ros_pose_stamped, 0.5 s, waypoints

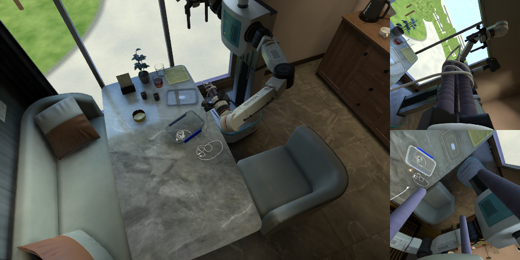R 427 37 1437, 0 0 -100, 0 -100 0, 116. L 570 416 1325, -15 -98 9, -16 12 98, 10. Camera 1035 1132 2218, -25 -49 -84, -86 51 -5
right_pose: {position: {x: 0.4272, y: 0.0372, z: 1.4374}, orientation: {x: 1.000, y: 0.000, z: -0.002, w: 0.001}}
right_gripper: {position: 0.1160}
left_pose: {position: {x: 0.5703, y: 0.4160, z: 1.3248}, orientation: {x: 0.665, y: -0.108, z: 0.008, w: 0.739}}
left_gripper: {position: 0.0104}

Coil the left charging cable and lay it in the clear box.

right_pose: {position: {x: 0.4262, y: 0.0376, z: 1.4378}, orientation: {x: 1.000, y: 0.000, z: -0.001, w: 0.000}}
left_pose: {position: {x: 0.5706, y: 0.4277, z: 1.3246}, orientation: {x: 0.738, y: 0.012, z: 0.112, w: 0.665}}
left_gripper: {position: 0.0070}
